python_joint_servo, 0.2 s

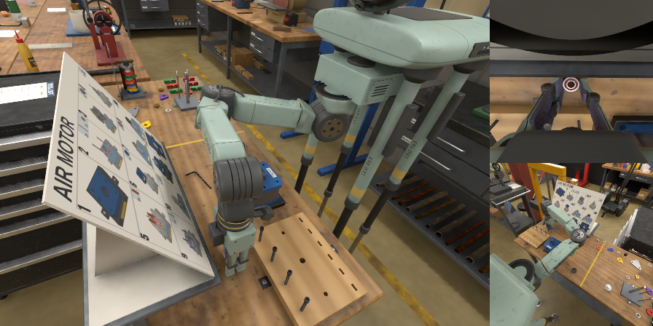R joints 21 100 -81 98 -79 97 -101, 673 247 2, 0 0 -100, -1 -100 0, 28. Torso joints 613. Base. Camera 812 504 524, -39 -66 -64, -89 46 7
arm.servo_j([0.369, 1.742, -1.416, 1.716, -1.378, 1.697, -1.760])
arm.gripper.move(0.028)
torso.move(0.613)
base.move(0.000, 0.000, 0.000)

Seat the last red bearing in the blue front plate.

arm.servo_j([0.368, 1.767, -1.391, 1.703, -1.352, 1.720, -1.763])
arm.gripper.move(0.000)
